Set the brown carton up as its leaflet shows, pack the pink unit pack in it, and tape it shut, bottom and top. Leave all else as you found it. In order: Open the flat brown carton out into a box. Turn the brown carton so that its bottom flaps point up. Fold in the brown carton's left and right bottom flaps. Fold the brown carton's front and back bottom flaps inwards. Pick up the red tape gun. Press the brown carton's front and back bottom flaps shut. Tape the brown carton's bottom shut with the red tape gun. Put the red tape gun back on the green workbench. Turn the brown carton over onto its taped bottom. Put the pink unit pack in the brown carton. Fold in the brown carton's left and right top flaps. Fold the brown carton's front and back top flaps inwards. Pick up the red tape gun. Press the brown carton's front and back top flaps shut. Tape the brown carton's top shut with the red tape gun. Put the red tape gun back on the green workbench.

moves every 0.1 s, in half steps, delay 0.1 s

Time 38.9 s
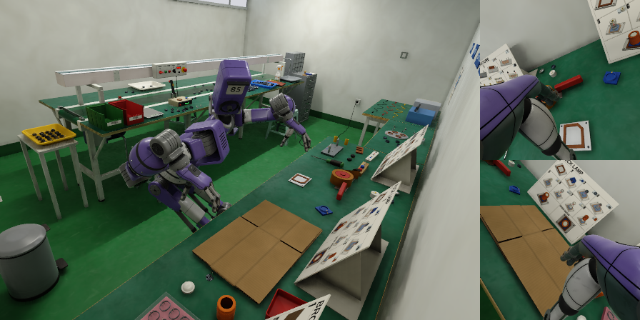C529 R477639428500600500597500476096t515488623i521606624m504606625r487607622e412640467 L574633538500600500403500524096t515512623i521394624m504394625r487393622e570616609

hold
E509498
E532494
E564488
E598482
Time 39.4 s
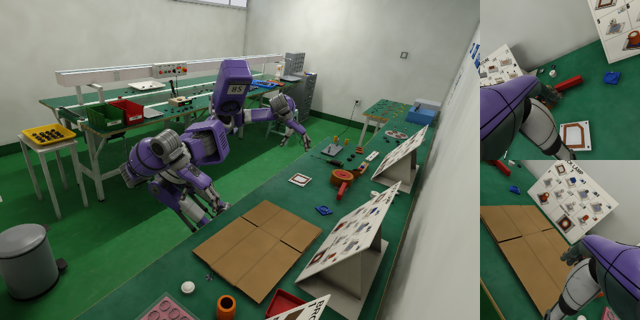C529 R477639428500600500597500476096t515488623i521606624m504606625r487607622e412640467 L574633538500600500403500524096t515512623i521394624m504394625r487393622e570616609

E624478
E639475
E640475
E629476
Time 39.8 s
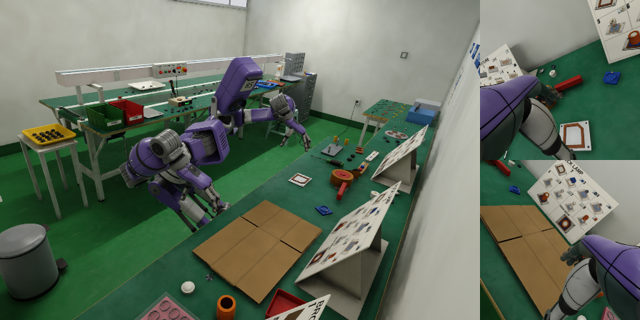C529 R477639428500600500597500476096t515488623i521606624m504606625r487607622e412640467 L574633538500600500403500524096t515512623i521394624m504394625r487393622e570616609

E604481
E567488
hold
hold
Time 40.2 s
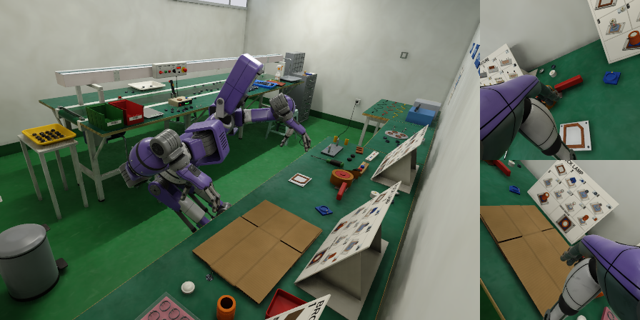C529 R477639428500600500597500476096t515488623i521606624m504606625r487607622e412640467 L574633538500600500403500524096t515512623i521394624m504394625r487393622e570616609

hold
hold
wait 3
B500498498
B499494492
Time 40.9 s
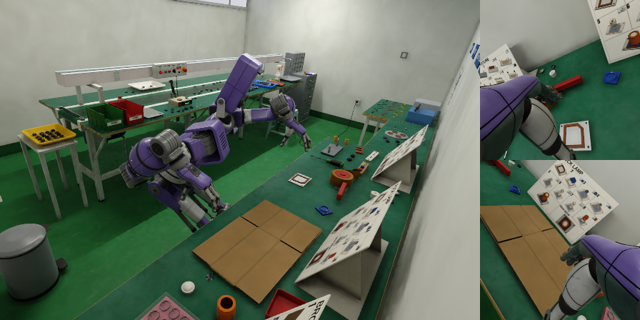C529 R477639428500600500597500476096t515488623i521606624m504606625r487607622e412640467 L574633537500600500403500524096t515512623i521394624m504394625r487393622e570616609

B498488485
B497483478
B496478471
B495473465
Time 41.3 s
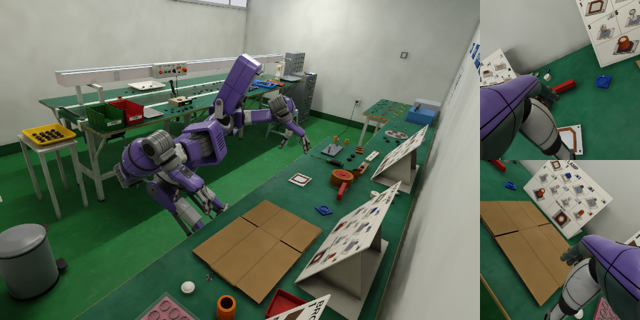C529 R469639423500600500596500472096t515488623i521606624m504606625r487607622e406640464 L571633529500600500404500528096t515512623i521394624m504394625r487393622e570616601

B494469461
B494466457
B493464454
B493464453
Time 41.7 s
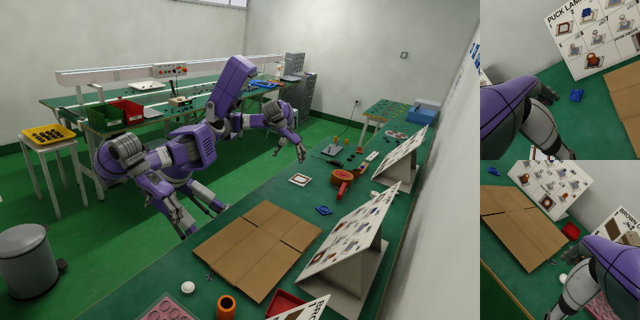C529 R447639411500600500592500462096t515488623i521606624m504606625r487607622e389640459 L560633505500600500408500539096t515512623i521394624m504394625r487393622e567616576

B493464453
B493465453
B493465454
B493467458
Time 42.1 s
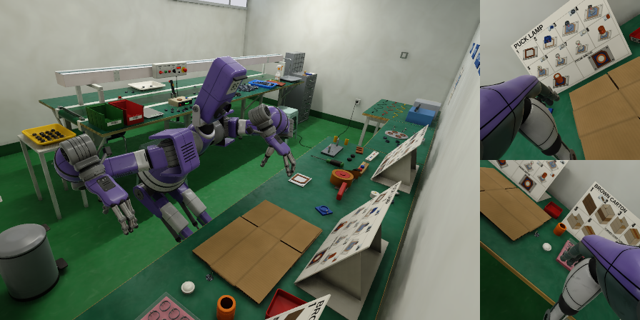C529 R418639400500600500586500449096t515488623i521606624m504606625r487607622e367640456 L543633477500600500414500551096t515512623i521394624m504394625r487393622e560616547

B494470462
B495475467
B497480473
B498485481
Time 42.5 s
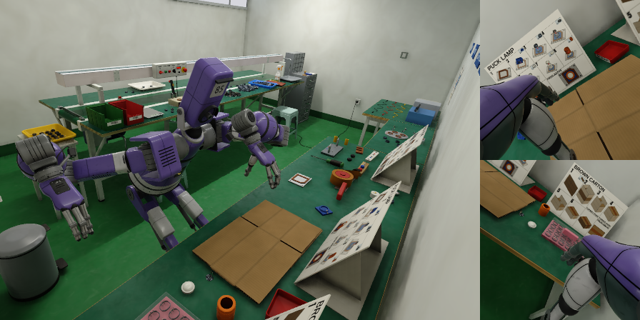C529 R393639394500600500580500440096t515488623i521606624m504606625r487607622e349640456 L526633457500600500420500560096t515512623i521394624m504394625r487393622e551616524

B499491488
hold
hold
hold
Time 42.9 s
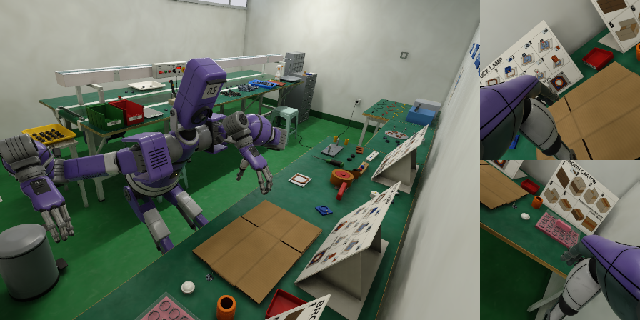C529 R384639393500600500577500437096t515488623i521606624m504606625r487607622e343640456 L520633450500600500423500564096t515512623i521394624m504394625r487393622e547616516

hold
hold
hold
hold
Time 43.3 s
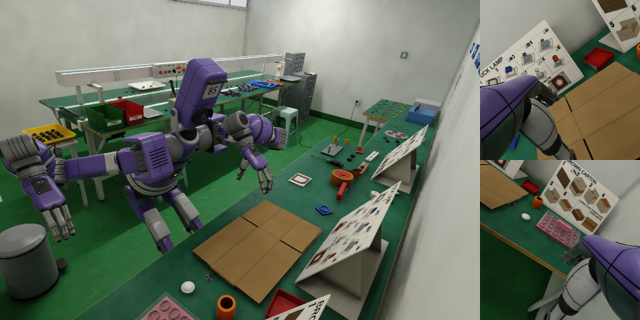C529 R385639393500600500577500437096t515488623i521606624m504606625r487607622e343640456 L520633450500600500423500564096t515512623i521394624m504394625r487393622e547616517

hold
L500502500
R500502500e498496504 Le501496504
Re498492507 Le500494503
Re498490510 Le500492506
Re496488511 Le501490507
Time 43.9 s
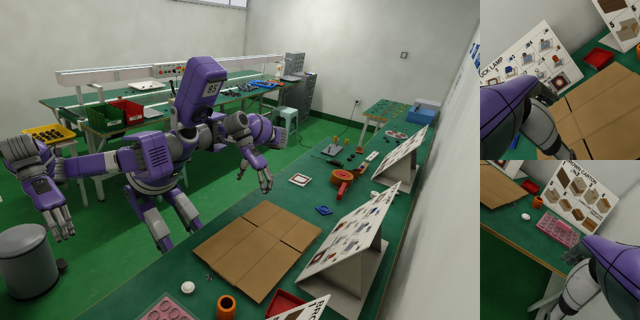C529 R385639393500600500577500437096t515488623i521606624m504606625r487607622e343639457 L520633450500600500423500564096t515512623i521394624m504394625r487393622e547615517

Re495484512 Le501486510
Re496484514 L500504500e499488508
Re496480517 Le501484510
Re496480517 Le499484511
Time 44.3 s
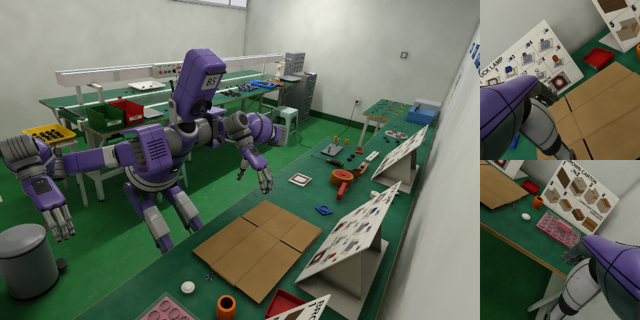C529 R385639393500600500577500437096t515488623i521606624m504606625r487607622e342636459 L520633450500600500423500564096t515512623i521394624m504394625r487393622e547613519

Re497480515 Le499482511
Re496478517 Le499480511
Re497480515 Le501484510
Re498482513 Le499484508
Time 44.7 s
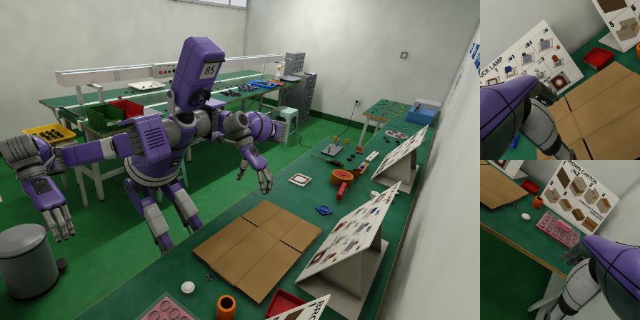C529 R385639393500600500577500437096t515488623i521606624m504606625r487607622e341631463 L520633450500600500423500564096t515512623i521394624m504394625r487393622e547609521

Re499482511 Le499484508
Re499482511 L500500500e498484510
Re500480513 L500498500e498480510
R500500500e499478514 Le498478510
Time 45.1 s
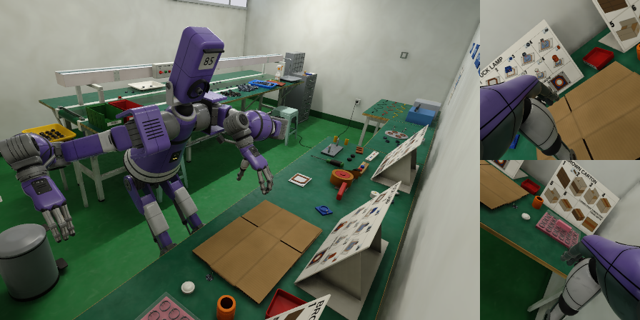C529 R385639393500600500577500437096t515488623i521606624m504606625r487607622e341627465 L520633450500600500423500564096t515512623i521394624m504394625r487393622e547605523

Re499480511 L500500500e498482510
Le498486507
R500498500 L500498500
Re500496503 Le500494503
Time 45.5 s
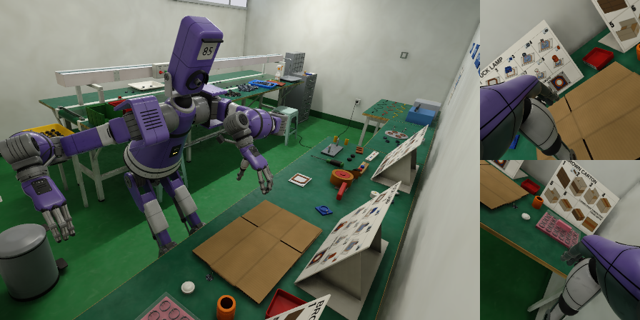C529 R385639393500600500577500437096t515488623i521606624m504606625r487607622e340623467 L520633450500600500423500564096t515512623i521394624m504394625r487393622e546601525

hold
hold
hold
hold
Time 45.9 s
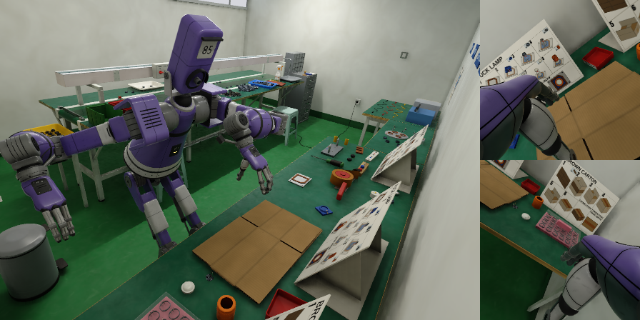C529 R385639393500600500577500437096t515488623i521606624m504606625r487607622e340623468 L520633450500600500423500564096t515512623i521394624m504394625r487393622e546601525

hold
Lt514491502i501494498m500498500
Lt545464498i502482491m500486498r499494498
Lt559435481i504473484m500473492r498484493
Lt540415461i504470477m500463482r496470483
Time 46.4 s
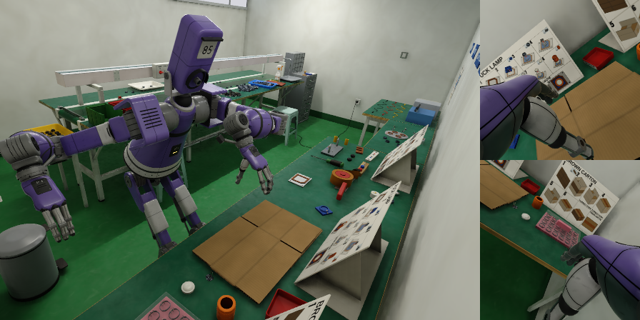C529 R385639393500600500577500437096t515488623i521606624m504606625r487607622e340623468 L520633450500600500423500564092t548491624i522383619m504384624r487389620e546600525

Lt500420454i503482484
Lt479448470m500486489r497481485
Li501496495m500492493r498491491
Lt489493497m501494495r499494494
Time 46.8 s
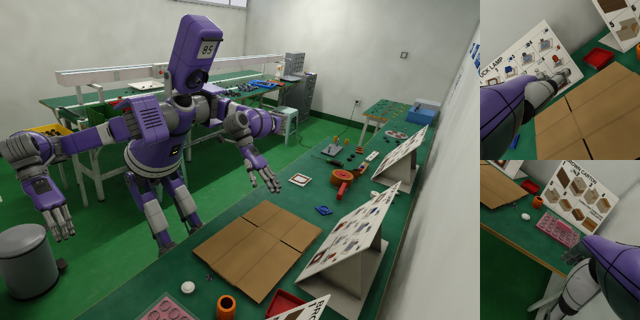C529 R385639393500600500577500437096t515488623i521606624m504606625r487607622e340623468 L520633450500600500423500564030t564401576i526360600m504352607r483359601e546600525

Lt495497499 E500501
Lt497499500 E500516
E500542
Lt499500500 E500567
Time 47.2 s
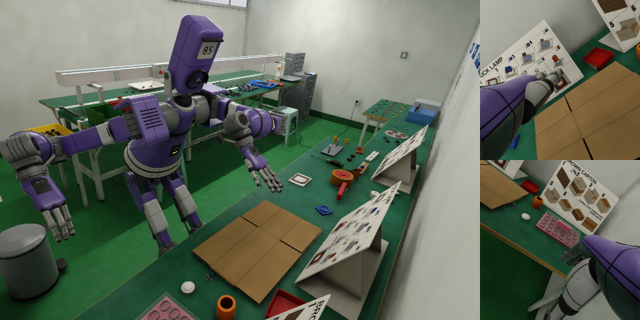C529 R385639393500600500577500437096t515488623i521606624m504606625r487607622e340623468 L520633450500600500423500564030t556396575i526357597m505346602r482355597e546600525

E500577
E500562
hold
hold
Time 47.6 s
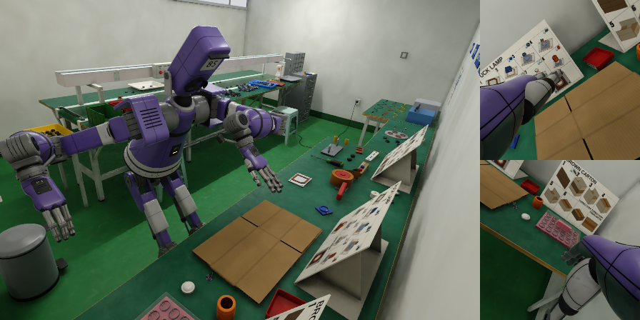C529 R385639393500600500577500437096t515488623i521606624m504606625r487607622e340623468 L520633450500600500423500564030t555397575i527357597m505346602r482355597e546600525

hold
hold
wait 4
L499506498500502500500
L493514495500506500500e499518498
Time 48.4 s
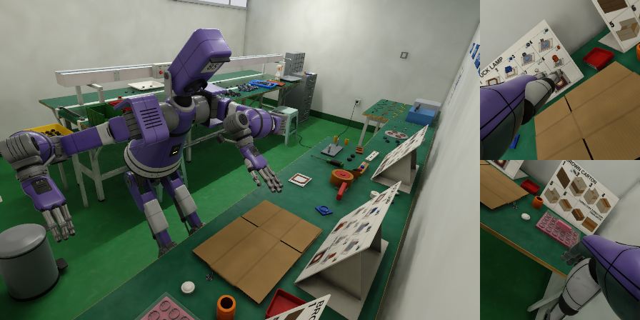C529 R385639393500600500577500437096t515488623i521606624m504606625r487607622e340623468 L520633450500600500423500564030t555397575i527357597m505346602r482355597e546600525

L488524495497508500500e496534498
L482530494496512498500e493544498
L478540492496514498500e492554499
L471546490494516500500e487564500
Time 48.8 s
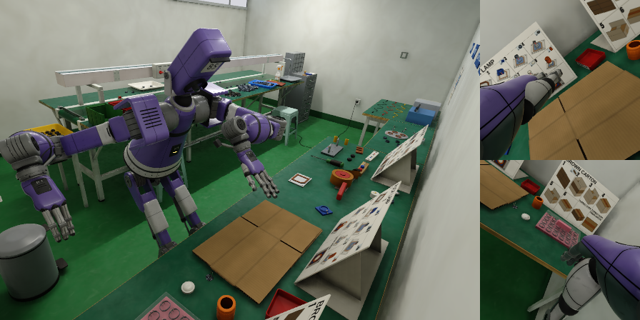C529 R385639393500600500577500437096t515488623i521606624m504606625r487607622e340623468 L517638449501600498428502569030t555397575i527357597m505346602r482355597e545606525

L464552491493518501500e481576503
L460552492492520499500e477584507
L455554496489520499500e469592510
L451552497487520500500e462598517
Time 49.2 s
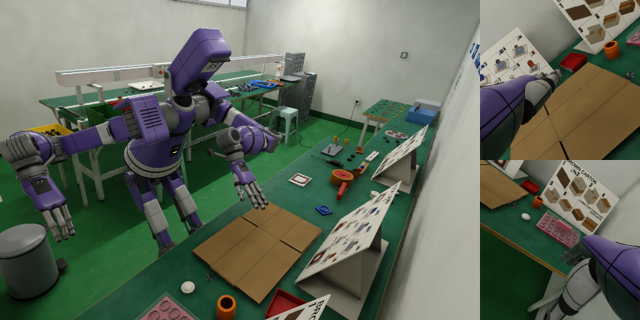C529 R385639393500600500577500437096t515488623i521606624m504606625r487607622e340623468 L509649447500600493438506578030t555397575i527357597m505347602r482355597e542621525

L449550501486518499500e453598521
L447546505486516499500e445600528
L451540510483512499500e437596534
L453536516483508499500e430594541
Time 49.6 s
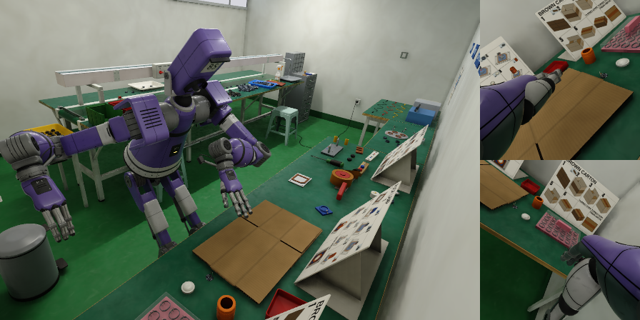C529 R385639393500600500577500437096t515488623i521606624m504606625r487607622e340623468 L499659447499599483448514584030t555397575i527357597m505347602r482355597e532642529

L456530519485504497500e421588546
L462524524486502496500e413580549
L469520529486498493500e411570556
L479516534489494493500e410560558
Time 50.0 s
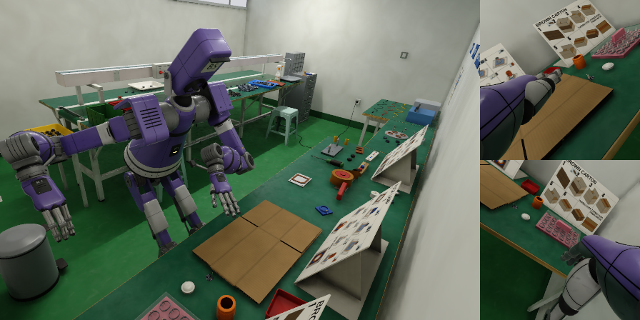C529 R385639393500600500577500437096t515488623i521606624m504606625r487607622e340623468 L490665451501596472451525583030t555397575i527357597m505347602r482355597e516660538

L485514538491490492500e408550559
L492512540495488491500e410540558
L496510542498488491500e414530554
L500508544501488492500e420520551
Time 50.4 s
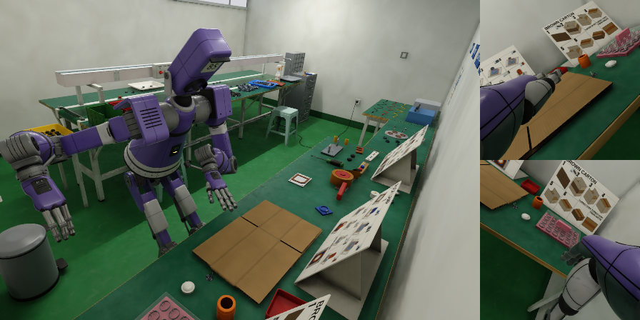C529 R385639393500600500577500437096t515488623i521606624m504606625r487607622e340623468 L488667458508594467447532578030t555397575i527357597m505347602r482355597e497671550

L503508544502486490500e426514549
L506506542502486490500e434508543
L505506537504488492500e443504535
L506506535505490493500e450500531
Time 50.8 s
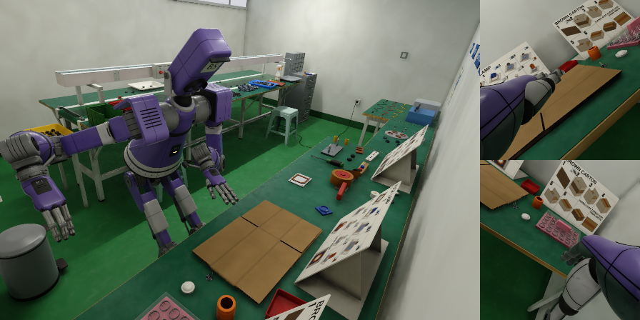C529 R385639393500600500577500437096t515488623i521606624m504606625r487607622e340623468 L489669468517594469442535573030t555397575i527357597m505347602r482355597e481675561

L505506527506492495500e461498522
L505504519505494496500e473498515
L503502510e484498509
L501500504502500499500
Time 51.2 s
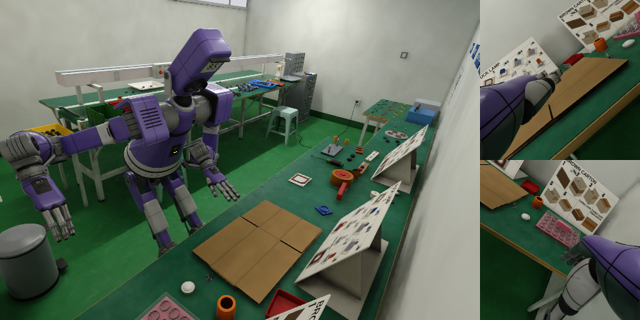C529 R385639393500600500577500437096t515488623i521606624m504606625r487607622e340623468 L490669473522594473439534571030t555397575i527357597m505347602r482355597e473674566

hold
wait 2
R502502499
R506504498500500497500
R513510497502502496500
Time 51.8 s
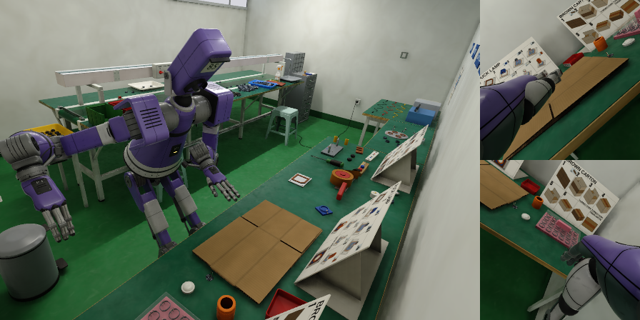C529 R385639393500600500577500437096t515488623i521606624m504606625r487607622e340623468 L490669473522594474439534572030t555397575i527357597m505347602r482355597e472674566

R520516493502504493500e509520492
R529520491504504489500e514530488
R538524489505504488500e517534486
R548528489507506486500e520536483
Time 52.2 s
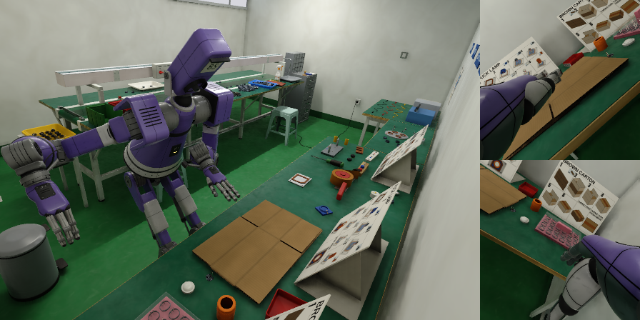C529 R389642392505600502576497435096t515488623i521606624m504606625r487607622e342626466 L490669473522594474439534572030t555397575i527357597m505347602r482355597e472674566

R559532487507506484500e524542482
R571530485506506482500e530544477
R584528484506504479500e536548472
R595526485508504478500e543550467
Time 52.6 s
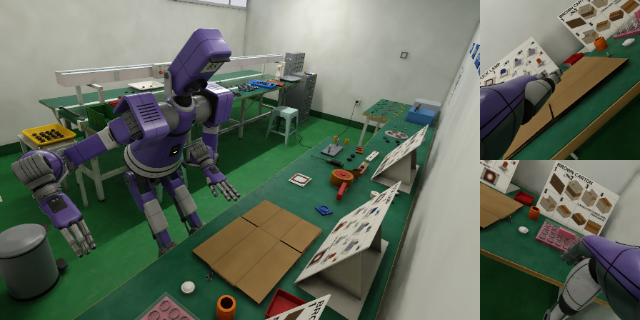C529 R402648390517598507573492432096t515488623i521606624m504606625r487607622e347634462 L490669473522594474439534572030t555397575i527357597m505347602r482355597e472674566

R603520486508502478500e547548463
R613512488508502478500e553544458
R624502489506500476500e559542455
R634494497506498476500e565538453
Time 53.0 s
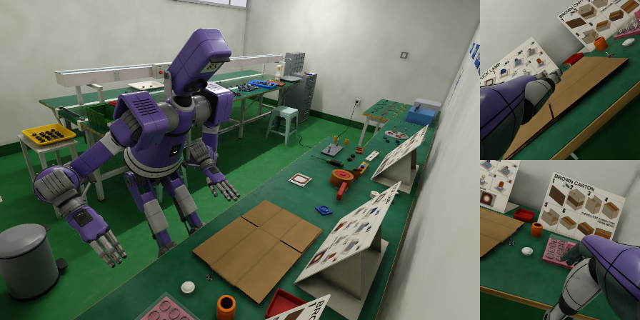C529 R424653387532594512570485430096t515488623i521606624m504606625r487607622e357644454 L490669473522594474439534572030t555397575i527357597m505347602r482355597e472674566

R644490510512496477500e569534452
R648488527519496479500e572528452
R647486544523494481500e571522454
R645480558526492481500e572516455
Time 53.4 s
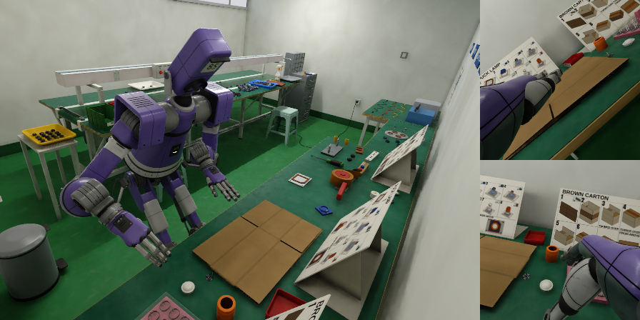C529 R455651390546586522569482430096t515488623i521606624m504606625r487607622e372651443 L490669473522594474439534572030t555397575i527357597m505347602r482355597e472674566

R638478564525490487500e575510455
R628486565521486498500e583506456
R610502556516484510500e589502457
R598510551510484518500e593496458
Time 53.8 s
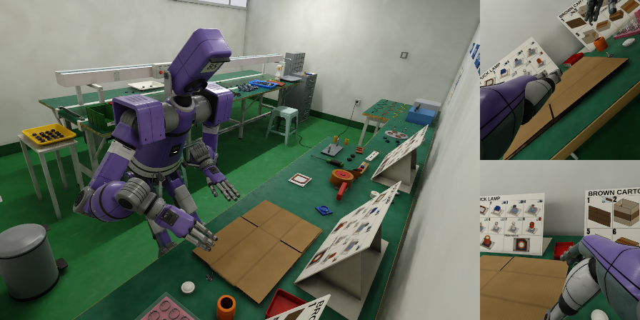C529 R483647403549577540573489432096t515488623i521606624m504606625r487607622e388653433 L490669473522594474439534572030t555397575i527357597m505347602r482355597e472674566

R587508547504484523500e591488460
R578502546498484525500
R570498543492486528500
R561494535488488526500e579462467
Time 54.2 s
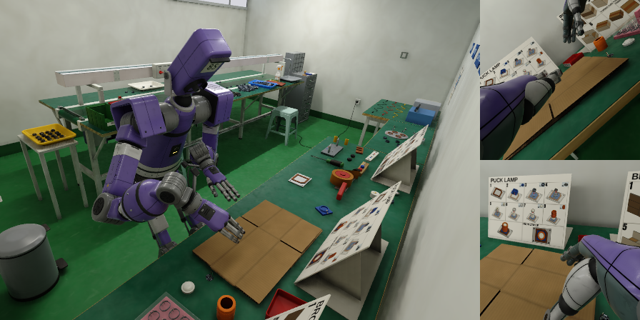C529 R502648414531582548581503442096t515488623i521606624m504606625r487607622e408650425 L490669473522594474439534572030t555397575i527357597m505347602r482355597e472674566

R553492529485492526500e572456468
R546488524482494525500e568454472
R537486519479498525500e563452476
R530484511478500521500e554452481
